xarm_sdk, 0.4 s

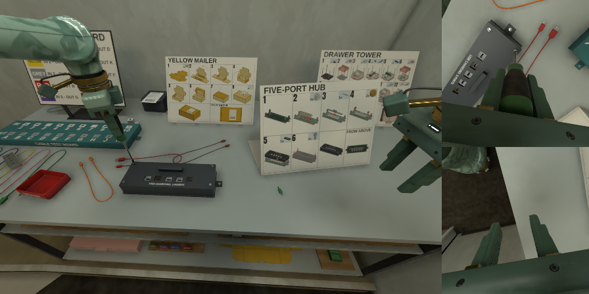R 377 -314 229, 0 -1 -100, 100 -1 0, 39. L 540 317 194, 0 1 -100, 89 45 0, 29. Base. Camera 171 3 476, 74 4 -68, 5 -100 0
right.set_servo_cartesian([377.4, -314.3, 229.4, -179.9, 0.3, 89.6])
right.set_gripper_position(305)
left.set_servo_cartesian([540.3, 317.2, 194.2, -180.0, -0.5, 116.6])
left.set_gripper_position(222)
base.move(0.0, 0.0, 0.0)

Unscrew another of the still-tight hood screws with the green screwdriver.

right.set_servo_cartesian([377.1, -314.0, 229.6, -179.9, 0.3, 89.6])
left.set_servo_cartesian([540.2, 317.7, 198.3, -180.0, -0.4, 74.2])
left.set_gripper_position(147)
base.move(-0.1, 0.0, 0.0)
